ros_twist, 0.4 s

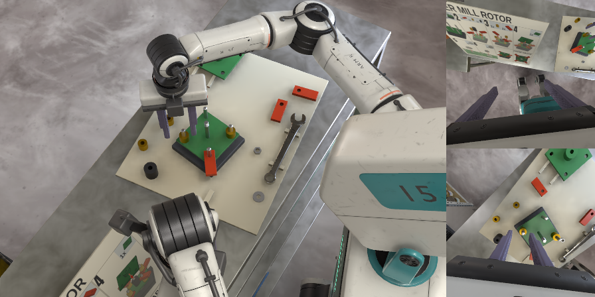R 511 -281 100, 0 0 -100, -94 -34 0, 46. L 353 118 346, 0 0 -100, 0 -100 0, 128. Base. Camera 235 343 1221, 14 -47 -87, -97 -23 -3

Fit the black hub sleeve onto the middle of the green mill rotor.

right_twist: {linear: {x: 0.092, y: 0.128, z: -0.013}, angular: {x: 0.00, y: 0.00, z: 0.00}}
right_gripper: {position: 0.046}
left_twist: {linear: {x: 0.000, y: 0.000, z: 0.000}, angular: {x: 0.00, y: 0.00, z: 0.00}}
left_gripper: {position: 0.128}
cmd_vel: {linear: {x: 0.000, y: 0.000}, angular: {z: 0.000}}
